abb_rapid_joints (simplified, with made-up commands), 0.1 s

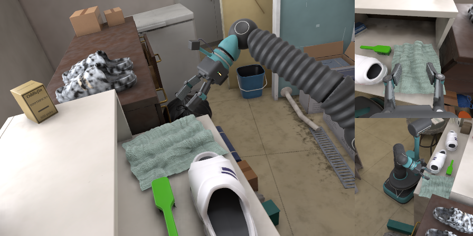R joints -47 18 46 52 88 123, 310 535 978, -37 75 -54, 90 44 0, 60. Torso joints 56. Camera -305 461 1335, 82 15 -55, 5 -98 -19
MoveAbsJ [-47.0,17.6,46.4,51.6,88.2,122.8], v10, fine, tool0;
g_MoveTo 59.6;
Set_torso [56.2];

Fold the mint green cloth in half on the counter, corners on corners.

MoveAbsJ [-46.8,17.1,47.7,51.8,87.8,122.0], v60, fine, tool0;
